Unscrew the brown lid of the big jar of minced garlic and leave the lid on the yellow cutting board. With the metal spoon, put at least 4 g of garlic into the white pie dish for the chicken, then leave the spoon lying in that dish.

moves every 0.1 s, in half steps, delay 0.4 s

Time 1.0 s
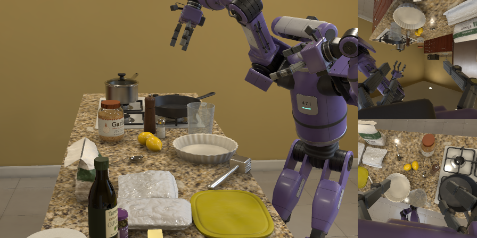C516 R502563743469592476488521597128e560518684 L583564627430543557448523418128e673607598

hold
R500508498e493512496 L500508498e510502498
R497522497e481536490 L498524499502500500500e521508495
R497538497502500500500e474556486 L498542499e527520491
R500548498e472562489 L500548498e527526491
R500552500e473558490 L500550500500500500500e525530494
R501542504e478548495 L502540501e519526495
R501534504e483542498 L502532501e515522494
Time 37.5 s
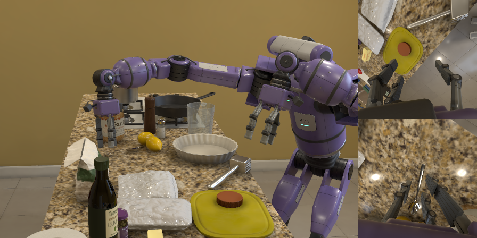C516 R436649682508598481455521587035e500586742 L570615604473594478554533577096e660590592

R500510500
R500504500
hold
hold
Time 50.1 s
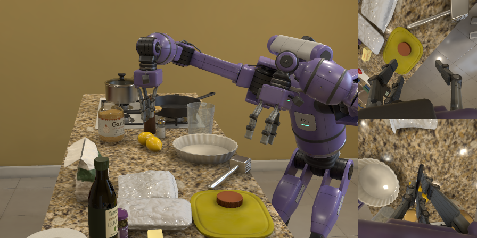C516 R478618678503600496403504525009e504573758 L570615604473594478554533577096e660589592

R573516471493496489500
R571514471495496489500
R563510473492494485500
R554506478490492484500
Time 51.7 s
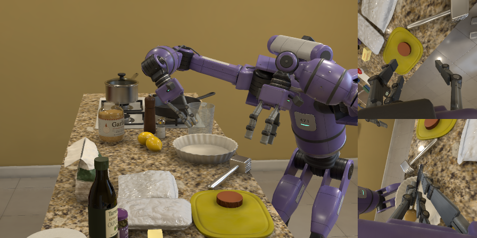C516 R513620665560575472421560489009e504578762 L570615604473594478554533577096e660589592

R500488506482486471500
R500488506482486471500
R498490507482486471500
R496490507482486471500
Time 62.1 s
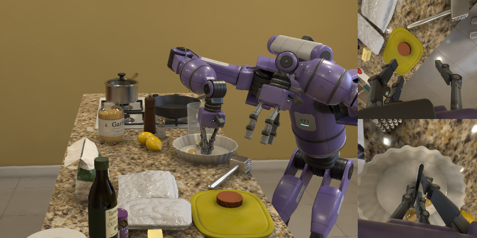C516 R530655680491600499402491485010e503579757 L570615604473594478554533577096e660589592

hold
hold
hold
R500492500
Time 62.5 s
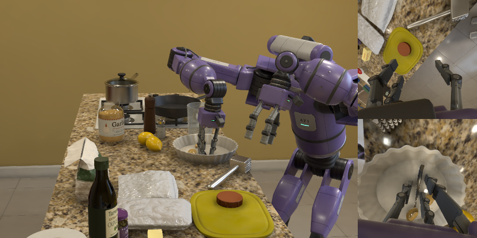C516 R530654680491600499402491485028e503579757 L570615604473594478554533577096e660589592

R500480500
R500462498
R498448492497500503540
R495436481493500506540
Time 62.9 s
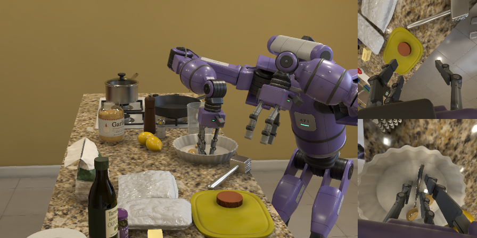C516 R530654680491600500402491485028e503579757 L570615604473594478554533577096e660589592

R492428467490500509540
R487426450485500512539e503478479
R484426436481500515500e503474470
R485430434479500516500
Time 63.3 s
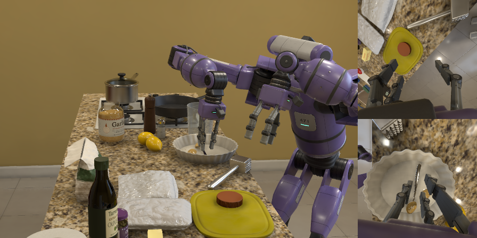C516 R530645679489599498402489485028e503577758 L570615604473594478554533577096e660589592

R487436439481500513500
R488452454484500510500 L500500500
R492468469490500509500
R496482485493500506500
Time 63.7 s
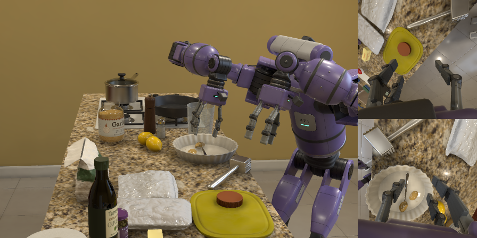C516 R526626665478596483404476488068e504572752 L570615604473594478554533577096e660589592

hold
R500500500
hold
hold
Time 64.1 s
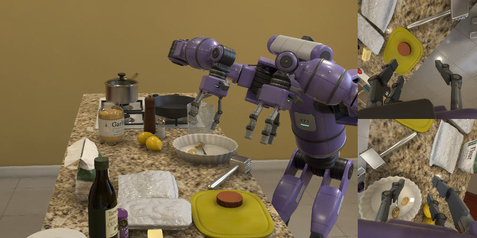C516 R525618658472593476405469490070e504570748 L570615604473594478554533577096e660589592

hold
hold
hold
hold
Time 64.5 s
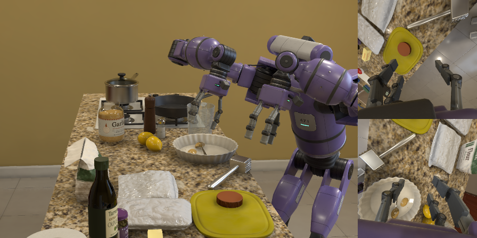C516 R525618658472593475405469490070e504570748 L570615604473594478554533577096e660589592

hold
hold
hold
hold
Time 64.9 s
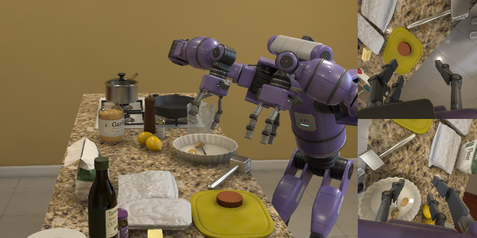C516 R525618658472593475405469490070e504570748 L570615604473594478554533577096e660589592

hold
hold
hold
hold
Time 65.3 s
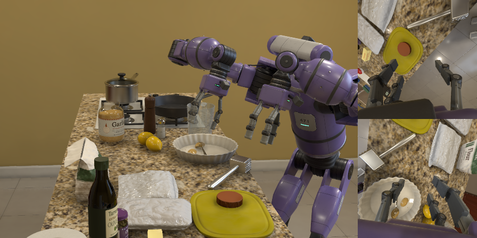C516 R525618658472593475405469490070e504570748 L570615604473594478554533577096e660589592

hold
hold
hold
hold
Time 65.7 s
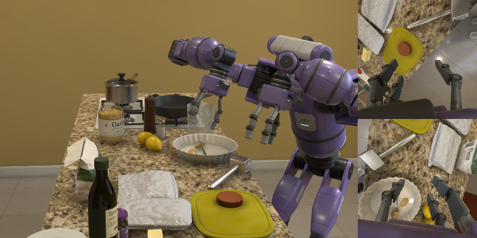C516 R525618658472593475405469490070e504570748 L570615604473594478554533577096e660589592

done
